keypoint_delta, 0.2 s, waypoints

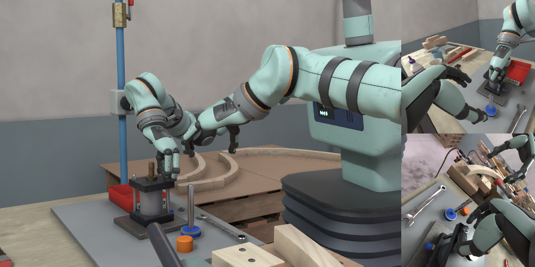R -68 234 890, 0 100 0, 43 0 -90, 13, tips 15 19 91, 15 54 92, 5 36 61. L 19 146 778, -7 82 57, 99 0 11, 60, tips 12 -3 105, 20 -75 105, 6 -76 105. Base. Camera 346, 0 15 99, 100 0 0

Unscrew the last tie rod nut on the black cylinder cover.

R500500500502500496498500504t500503500i499501500m500500501 L500500500504500501495500500t500500500i500500500m500500500
